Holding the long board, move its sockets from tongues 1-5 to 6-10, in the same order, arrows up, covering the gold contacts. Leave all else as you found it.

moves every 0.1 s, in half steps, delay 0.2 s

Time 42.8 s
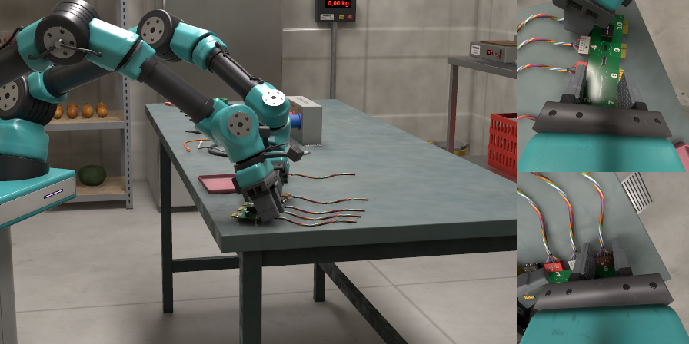C513 R508618673539592490475500403029 L501616698486561422404512526051

R506500500500498500500 L499508498
R510500498 L499510498
R516500498499496498500
R521500498499496498500
R523500498499494498500
R520500497
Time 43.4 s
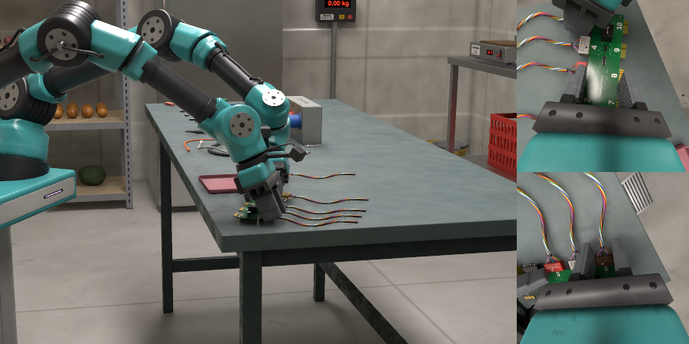C513 R510619673539592490476500403029 L501616698488561422404512524051

R512500498
hold
hold
R502490499
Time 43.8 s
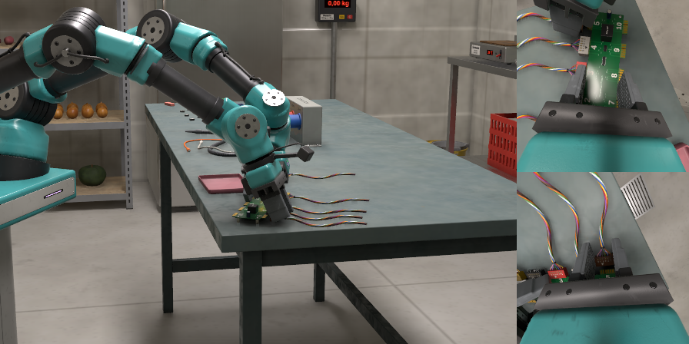C513 R513618672540591491479500402029 L501616698486561422404512526051

R500472500
R492436501503504501500
R483410500508514503500
R475402501518538508500
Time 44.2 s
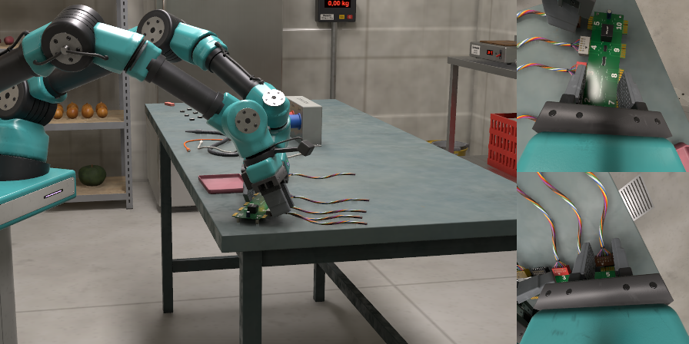C513 R513614672540591491479500402029 L501616698486561422404512526051

R466414500528562513500
R460430502532582518500
R459448505533592519500
R458462507529598521500
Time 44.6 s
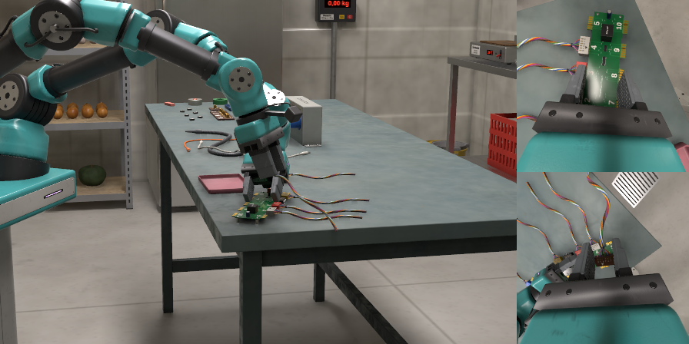C513 R507594672531595494447512416029 L501616698486561422404512526051

R459472505526600524500
R462480506521604526500
R462488508516604526500
R462494508510606526500
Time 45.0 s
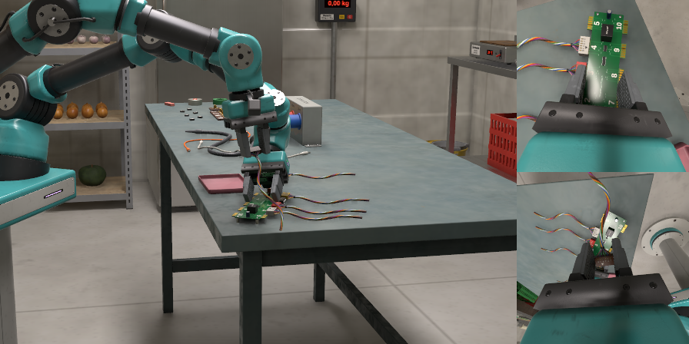C513 R498586674512599498403512477029 L501616698486561422404512526051

R464500507506606528500
R465504509501608530500
R465510509495606532500
R465516509489602532500
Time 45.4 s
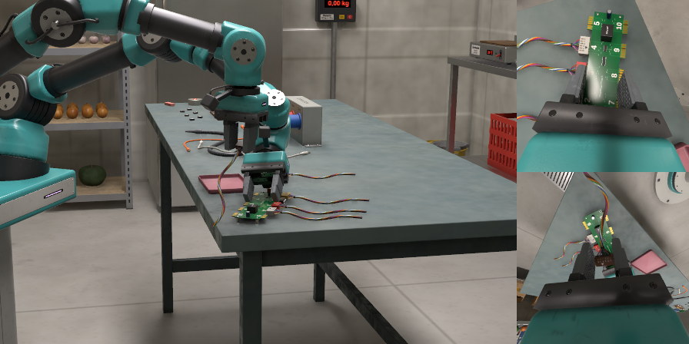C513 R490584676493600503416492553029 L501616698486561422404512526051

R466522511485602534500
R468532510481598533500
R468546510478594532500
R468570512481568524500
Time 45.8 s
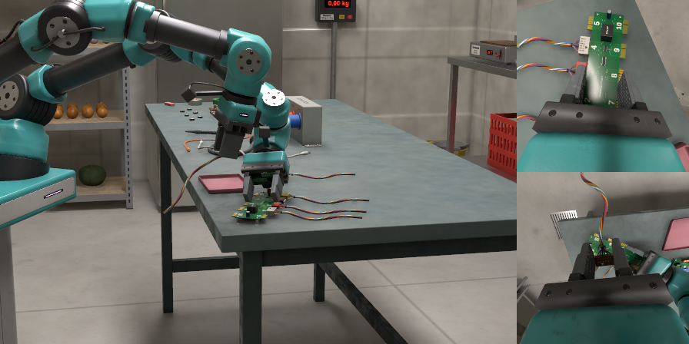C513 R484587678475597507470486594029 L501616698486561422404512526051

R475594512487542516500
R488602509494518507500
R502600506
R513574499500502500500
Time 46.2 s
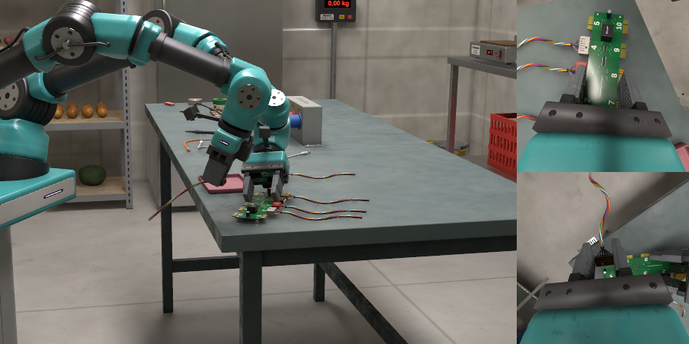C513 R477604680461591510524499597029 L501616698486561422404512526051

R518544495
R516520496
R510506498
hold
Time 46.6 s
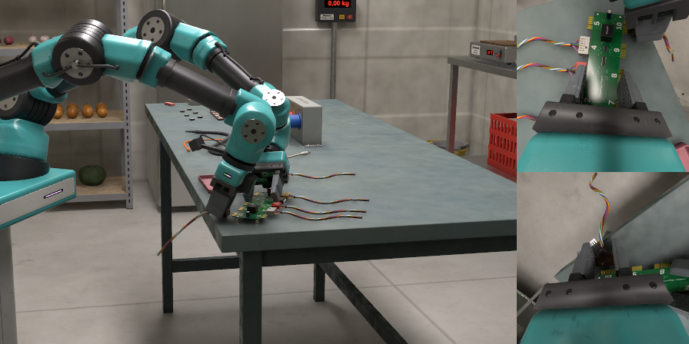C513 R479618680460591511526500597029 L501616698486561422404512526051

hold
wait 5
R504498500
R508498499500498500500
R508500499
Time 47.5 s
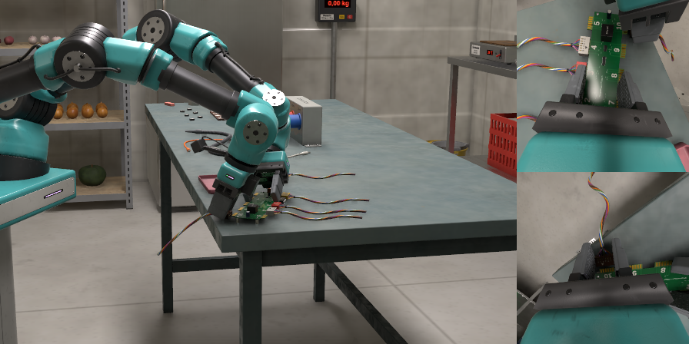C513 R480619680461591511526500597029 L501616698486561422404512526051

R507500497
R509500496
R511500496497498499500
R513500495497496499500
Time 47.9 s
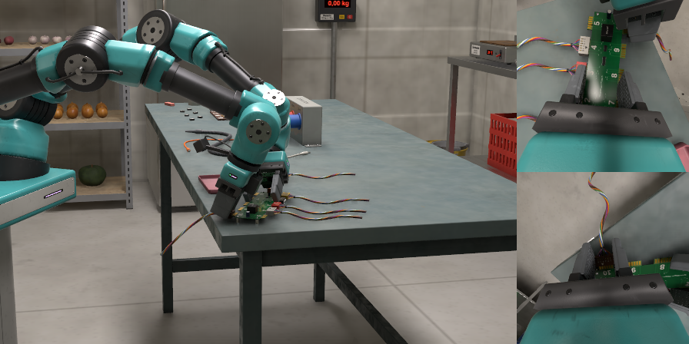C513 R481618680460591511525500597029 L501616698486561422404512526051

R515500494500496500500
R519500493500496500500
R519500493499496498500
R517500494499496498500
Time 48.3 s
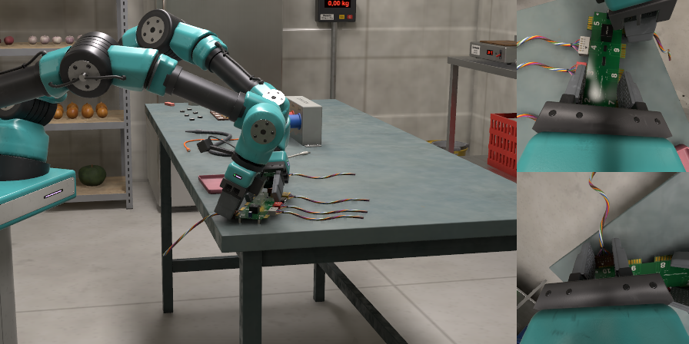C513 R484618679460591509523500597029 L501616698488561422404512524051

R513500495499496498500
hold
R506500498499500496500
R496500501499504496500
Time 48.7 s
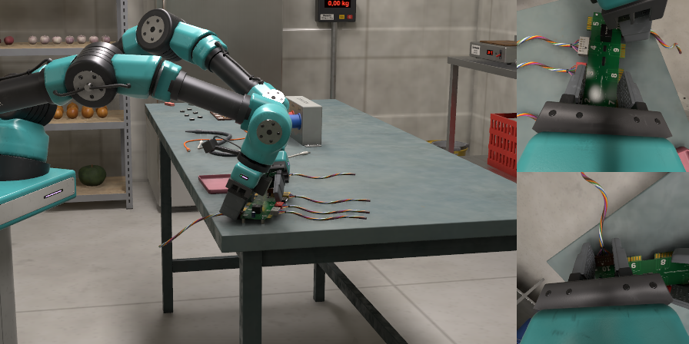C513 R486618678459591508520500598029 L502616698490561421403512522051

R488500507499508498500
R486500508499508498500
R489500506500506500500
R493500503502504499500
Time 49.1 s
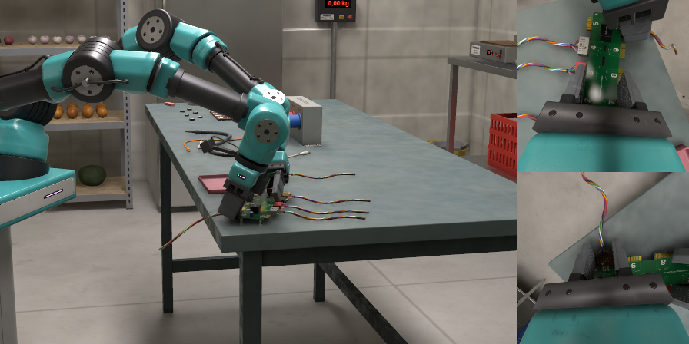C513 R484618679460591509523500597029 L501616698488561422404512524051

R496500501
R498500501500500500500
hold
hold
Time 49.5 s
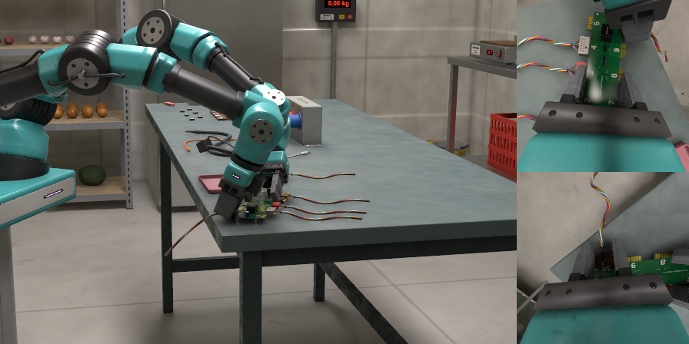C513 R483618680461592511526500597029 L501616698486561422404512527051

hold
hold
R500500500500500500510 L499506498500500500510
R500498500500500500505 L499502498500500500509
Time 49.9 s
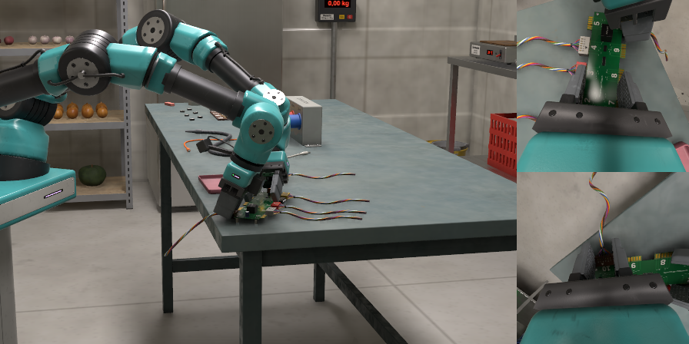C513 R483618680461592510526500597029 L501616698486561422404512527051

hold
R500496500 L500498500
R500488500 L500490500
R503476501502496499500 L501478502
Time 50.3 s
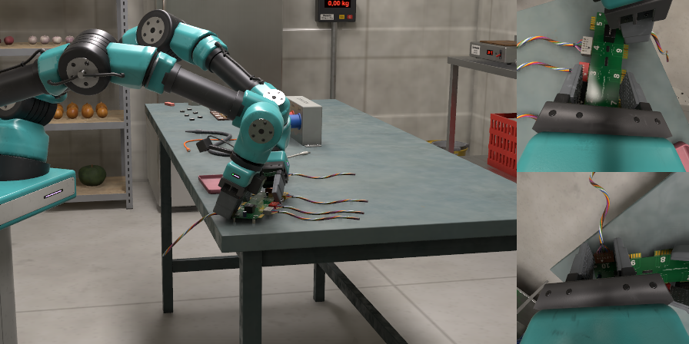C513 R483618680461592510526500597034 L500616698485561422404511527060

R511464502507482495500 L506470517498500501500
R523460504511464489500 L512472536494500502500
R532468505518436480500 L513482544492500501500
R532480505523412472500 L509494541492502501500
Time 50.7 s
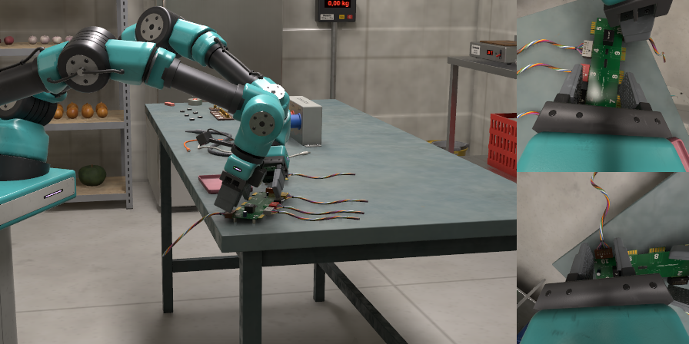C513 R484613680462592510520497598034 L501612699485561422404511527060

R532486505523400470500 L507498529494502502500
R532490505519396471500 L504498516496500501500
R529496504513396472500
R529496504509396473500
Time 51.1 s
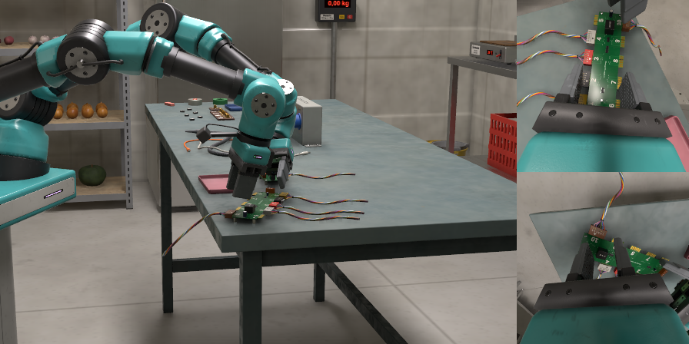C513 R491608681475597506460484590034 L503610708484556419404512527060

R529496504505394474500
R529500504501392474500
R527500505495394476500
R527500505490392478500
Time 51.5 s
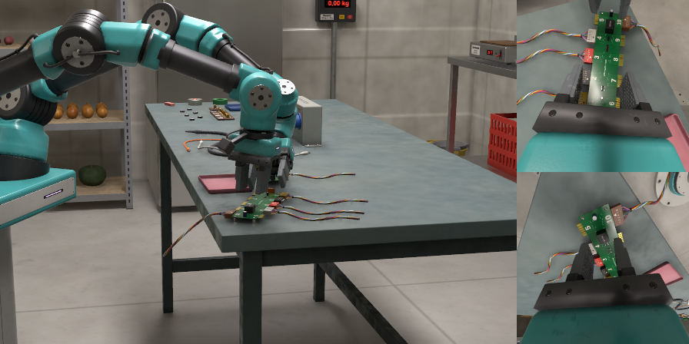C513 R497607682493600501406493533034 L503610708484555418404512526060

R528502506485394478500
R530504506481396479500
R530506506476394481500
R529512504472400483500
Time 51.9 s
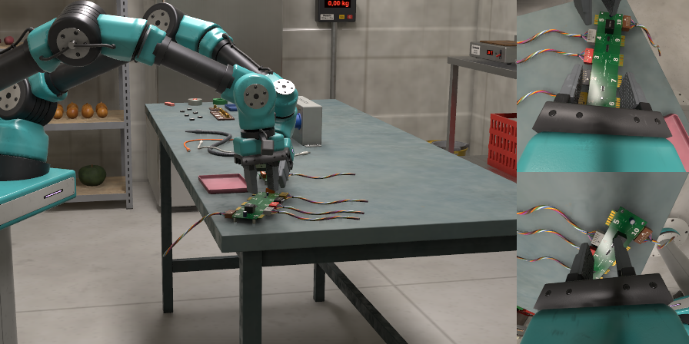C513 R503608683511599497411508456034 L503610708484555418404512526060

R526520505475420486500
R521528505482446492500
R513522501490472495500
R506514500
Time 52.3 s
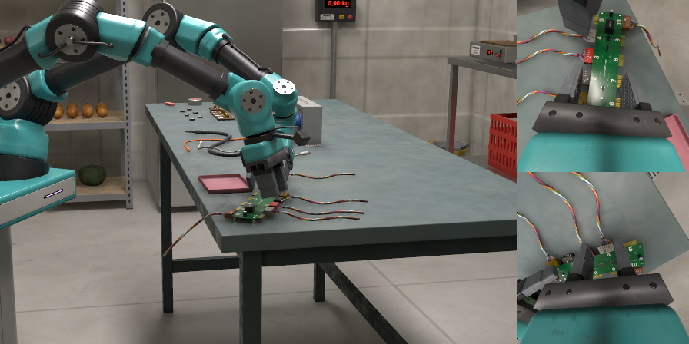C513 R510610684527596493464503407034 L503610708484555418404512526060

hold
R500502500
hold
hold
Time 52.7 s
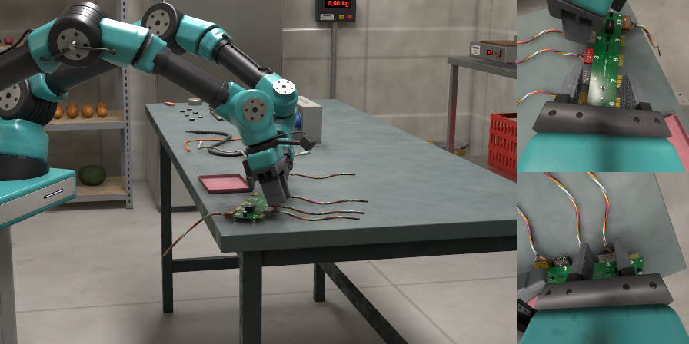C513 R512614684530595492476499403034 L503610708484555418404512526060

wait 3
R496506500502502499500 L496508501
R491512499 L495518504
R491520499500502500500 L497526503
R496524500 L498532501
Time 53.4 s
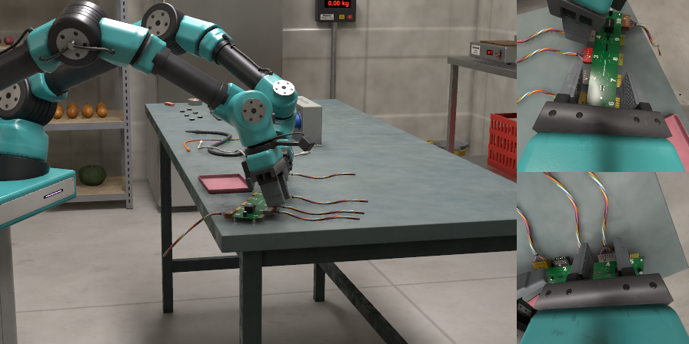C513 R511615684530595492474500403034 L503611709484555418404512526060

R498520501 L498524501
R500510500 L500514500
hold
hold
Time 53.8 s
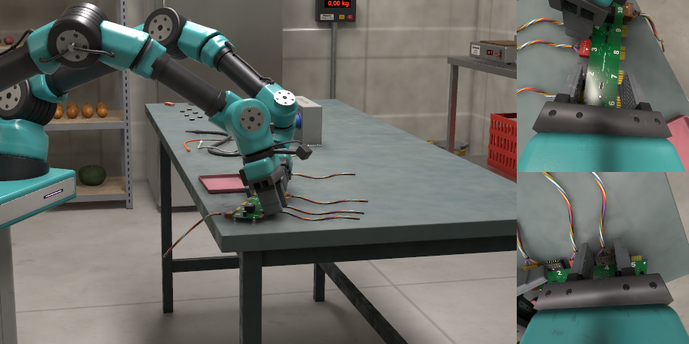C513 R510619684530595492474500403034 L503616709484555418404512526060

R500500500500500500484 L498506501500502500478
hold
L499506498
hold
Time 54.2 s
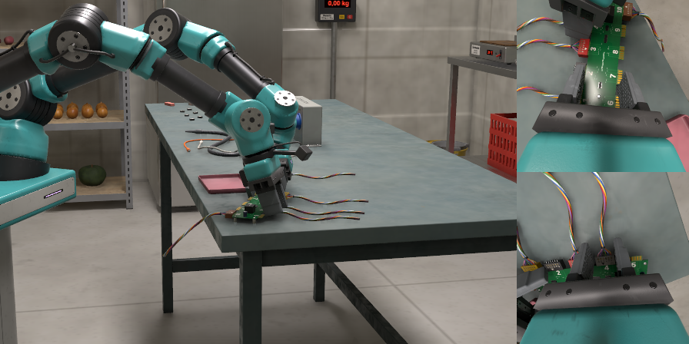C513 R510619684530595492474500403034 L503616709483555418404511527052

hold
hold
L499506498
hold
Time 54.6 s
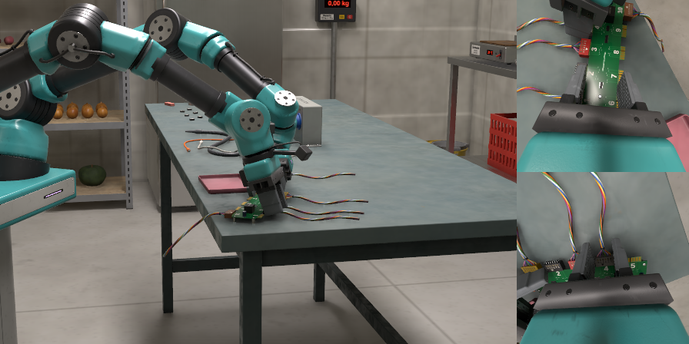C513 R510619684530595492474500403030 L503616709483555418404511527051

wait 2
R504502500 L499510498
R511502500500498500500 L499512498
R516500498500496500500
R520500497500496500500
R522500496499496498500
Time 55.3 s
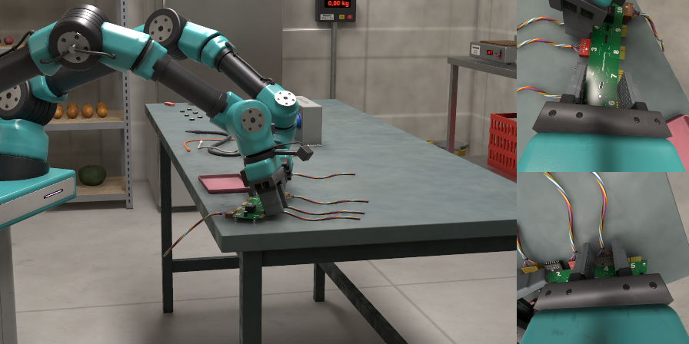C513 R511619684530595492475500403029 L503616709484555418404511526051

R520500497499496498500
L493512498502506499500
R504500499
hold
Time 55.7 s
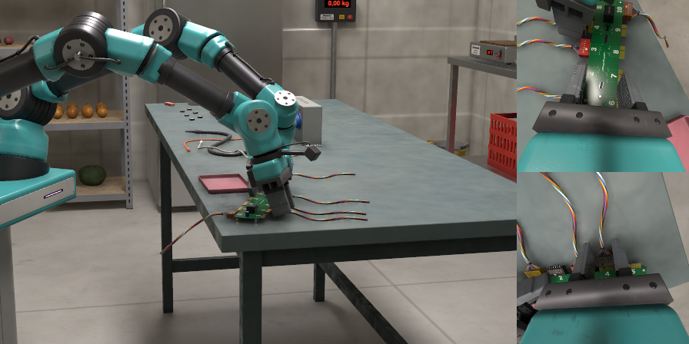C513 R514619683530595493478500402029 L503616709484555418404511526051

hold
hold
hold
R500488500
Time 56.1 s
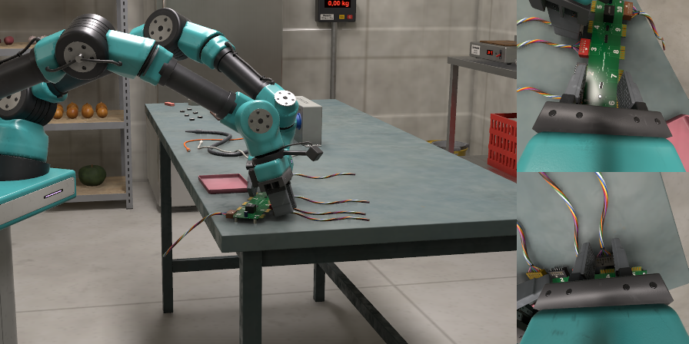C513 R515619683530595493478500402029 L503616709484555418404511526051

R498472501
R494438500503504501500
R485412499505514502500
R473402502513540506500
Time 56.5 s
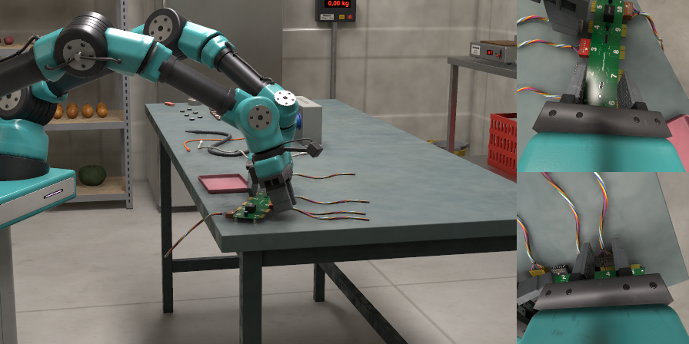C513 R515616683530595493478500402029 L503616709484555418404511526051

R463412503521564509500
R459428505526584512500
R459448505527592513500
R460462507523600517500
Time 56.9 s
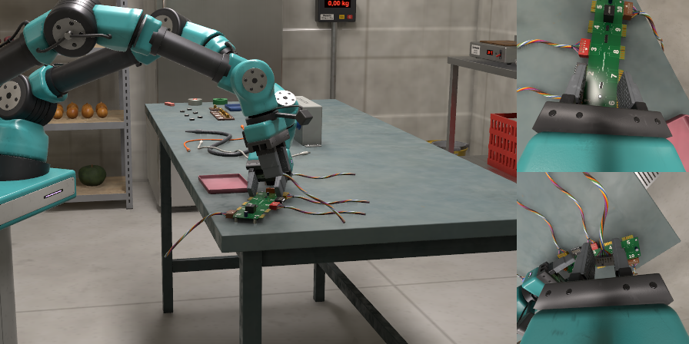C513 R509597684525597494451507413029 L503616709484555418404511526051

R458472507520604518500
R460480509516606520500
R462486508513604518500
R462494508510606520500
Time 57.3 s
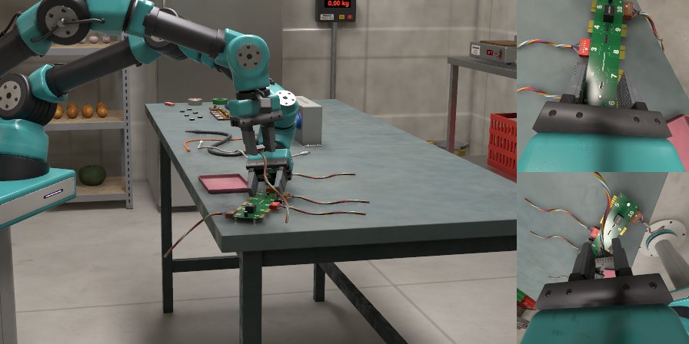C513 R500587685511599497405510469029 L503616709484556418404511526051

R464500507506604521500
R465504509500606523500
R466510511496604523500
R468514510493602522500
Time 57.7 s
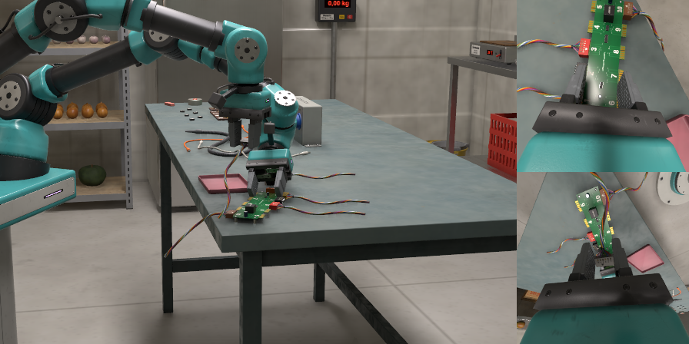C513 R493585687498600501407498537029 L503616709484556418404511526051

R466522511490604523500
R466532511486600525500
R468544510484594525500
R470570511486570518500
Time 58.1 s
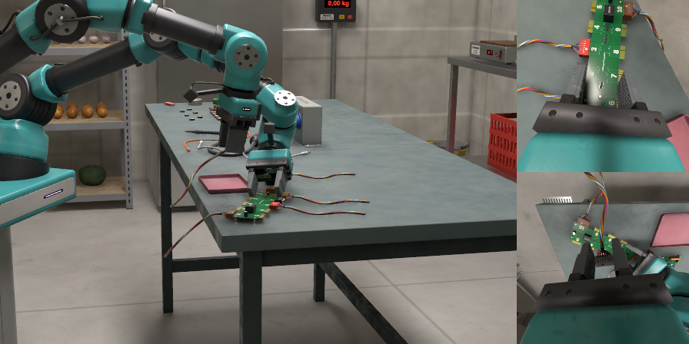C513 R485588689481598505471490595029 L503616709484556418404511526051

R475594514491542510500
R489602511496518506500
R503596503
R513574499500500500500
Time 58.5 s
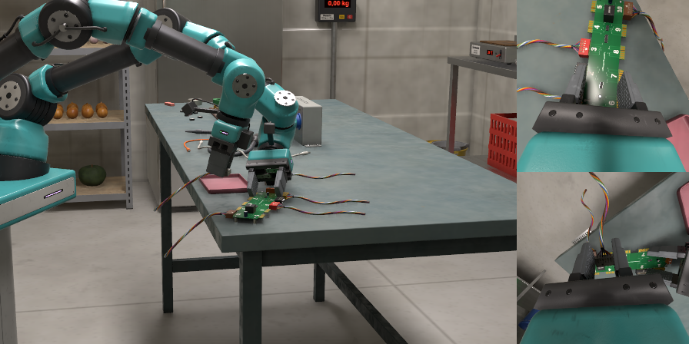C513 R478602692471595508525499597029 L503616709484556418404511526051

R516544496
R516518496
R512506498
hold
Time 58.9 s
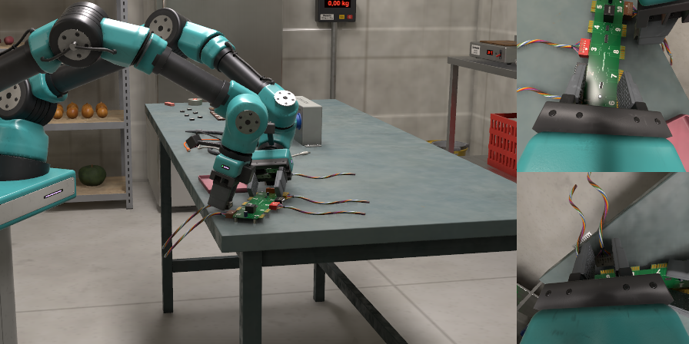C513 R480618692470595508527500596029 L503616709484556418404511526051

hold
hold
hold
hold
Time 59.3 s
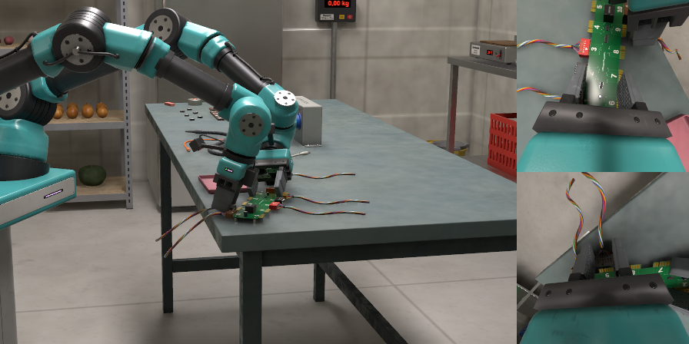C513 R481619692470595508527500596029 L503616709484556418404511526051

hold
hold
R503500497
R507500495
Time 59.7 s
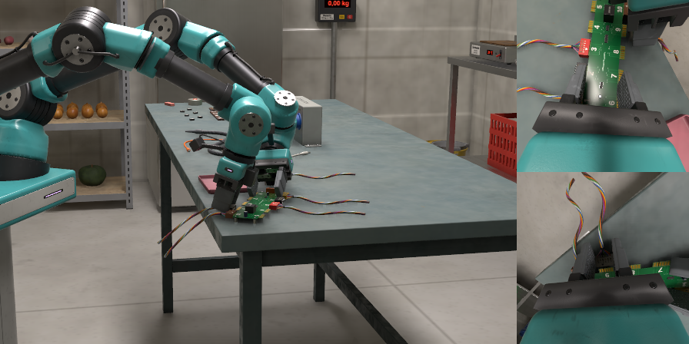C513 R481619692470595508527500596029 L503616709484556418404511526051

R509500496
R507502497499500498500
R509502496499498498500
R511500496
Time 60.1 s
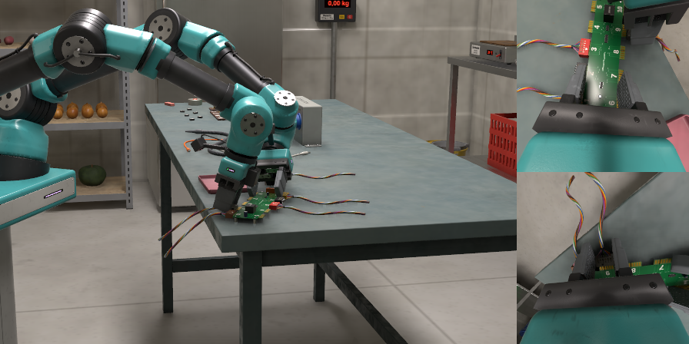C513 R483619691470595508527500596029 L503616709484556418404511526051

R513500495500498500500
R516500492500496500500
R518500491500494500500
R520500490499494498500
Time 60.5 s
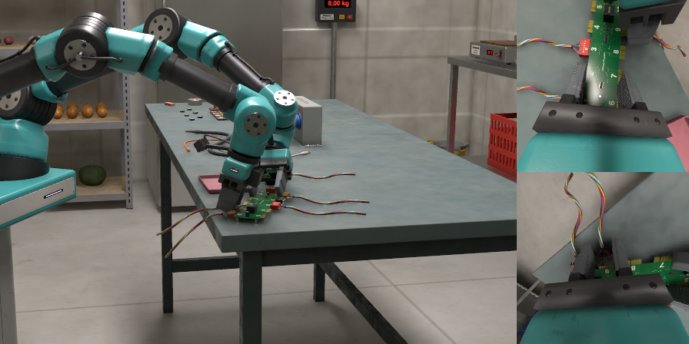C513 R484619691470595508525500597029 L503616709486556418404511525051

R517500494
R512500493
hold
R507500497
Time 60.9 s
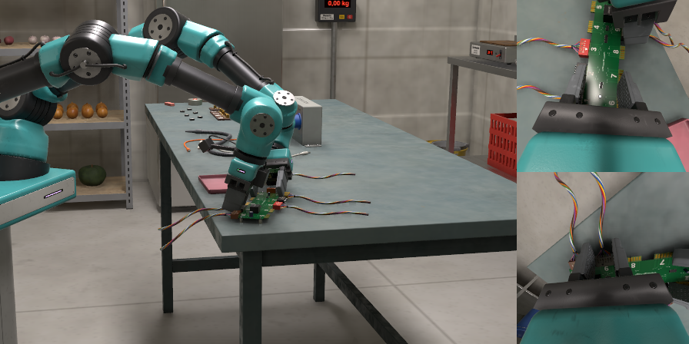C513 R487619690469595507522500598029 L504616709488555418403512522051

R498500501499504496500
R489500504499508498500
R485500506499510498500
R487500505
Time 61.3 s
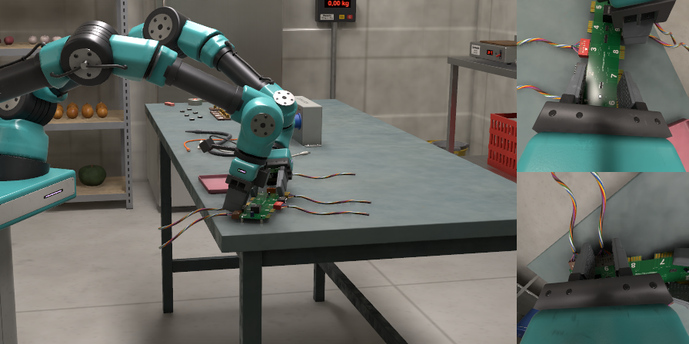C513 R487619690470595507522500597029 L504616709488555418403512522051

R493500503500504500500
hold
hold
hold
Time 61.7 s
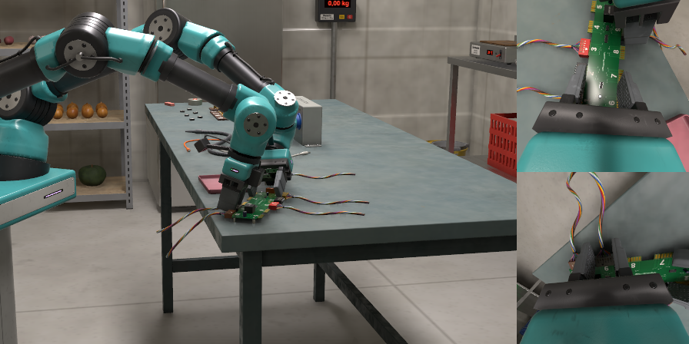C513 R484619691471595508527500596029 L503616709483556419404511527051

hold
hold
hold
hold
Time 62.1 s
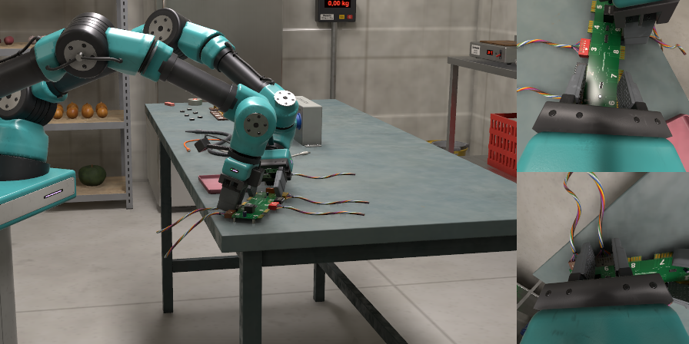C513 R484619691471595508527500596029 L503616709483556419404511527051

hold
hold
hold
hold
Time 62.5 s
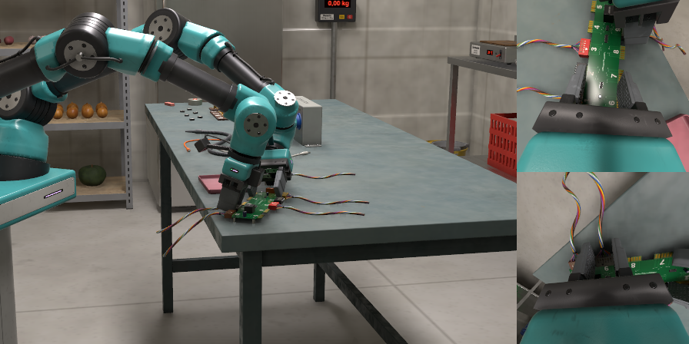C513 R484619691471595508527500596029 L503616709483556419404511527051

R500500500500500500510 L500506500500500500510
R500500500500500500505 L500502500
hold
R499498498 L500500500
R500496500 L500490500
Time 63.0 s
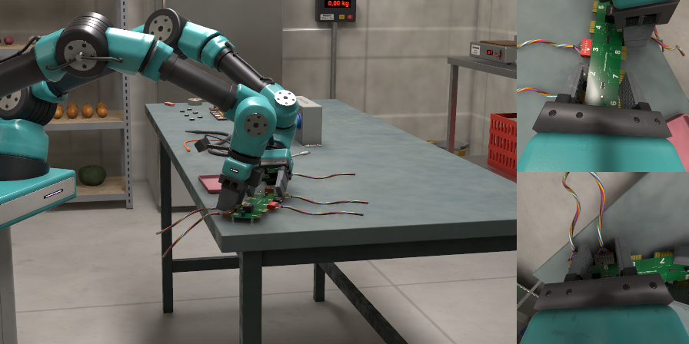C513 R484619691471595508527500596037 L503616709483555418404511527060

R500494500 L501476502500500496500
R501486497 L507456508501508485500
R500478494 L512446515501518470500
R499470487500502500500 L515456516504536443500
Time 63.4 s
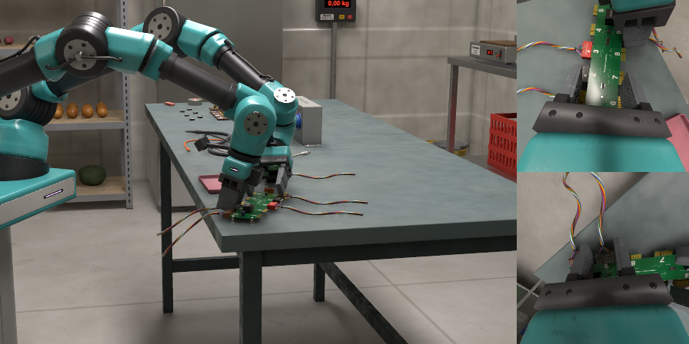C513 R484618691471595508527500596034 L503613709484556419404512527061

R500466478502508499526 L515470511508554420500
R502470471506520498500 L513482506510564408500
R503476469507534495500 L511488502511568410474
R506484470509542496500 L511492500512572414500
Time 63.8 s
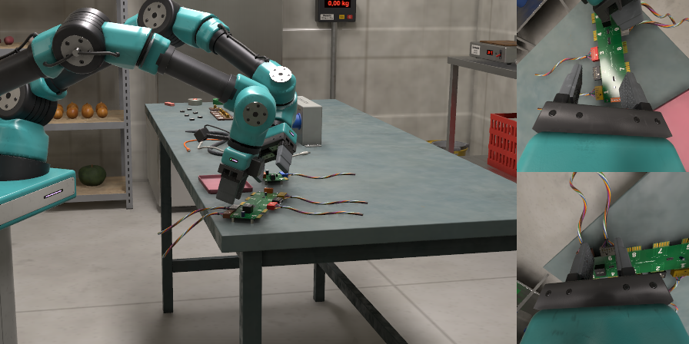C513 R484613689471595509529500596034 L505605712486562422420539545061

R508488476511544496500 L510494498515574415500
R507492480514544497500 L509496496516576419500
R506492483515546501500 L507496495519582420500
R508496486516546502500 L508498493521582426500
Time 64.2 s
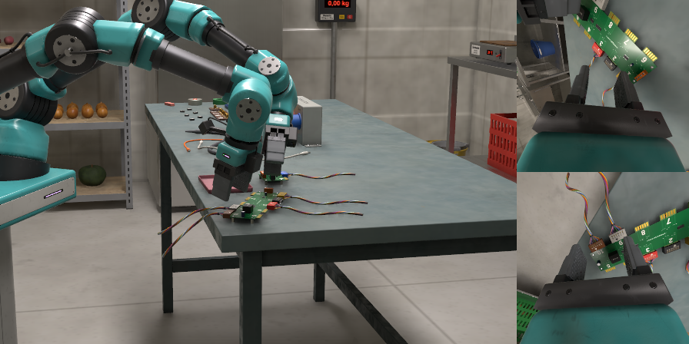C513 R486608682479595523555492583060 L508602712495575434501566575038

R508498488517546504500 L506498489522584429500
R510498492519544506500 L506502489524586433500
R511500494520544507500 L506502487527588436500
R512498498521544509500 L505502485530590439500
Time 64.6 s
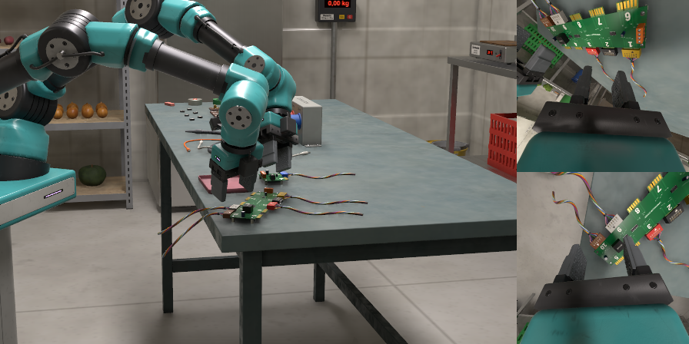C513 R487607679489591540581485557060 L510601711502584446576533555035

R512500498521544511500 L504500483532592443500
R513500501522542513500 L504502483531592447500
R512502504525540514500 L504504481535594450500
R514502508525538514500 L503506480538596453500
